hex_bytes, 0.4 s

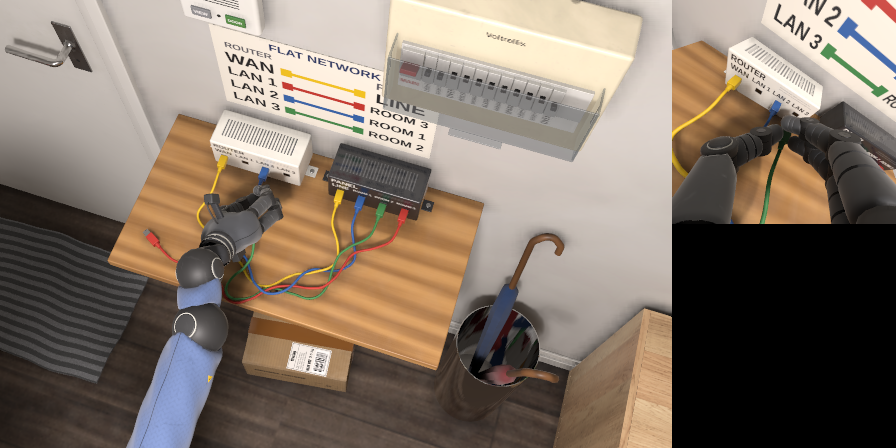R -156 1345 647, 27 57 77, 91 -41 -2, 0, tips 0 -12 175, 15 5 174, -15 16 178. Base. Camera 1432, 0 91 40, 100 0 0

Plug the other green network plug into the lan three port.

7458509D67D17E8812FFF80080D8078007F4806800800800800800800
